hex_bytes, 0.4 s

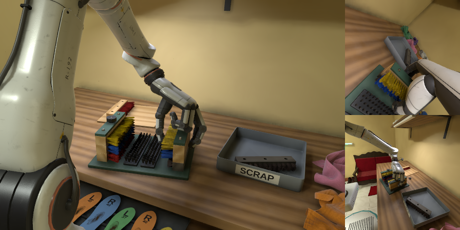R 30 395 767, -4 97 -25, 99 0 -16, 73, tips 21 19 177, 34 114 178, 9 114 178, -14 57 94, -30 55 84. Base. Camera 461, 1 38 93, 100 -4 0

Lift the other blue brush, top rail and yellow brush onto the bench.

8008008008008008008FA8028417FE80079F8017FF7DF801800800800800800800800800800
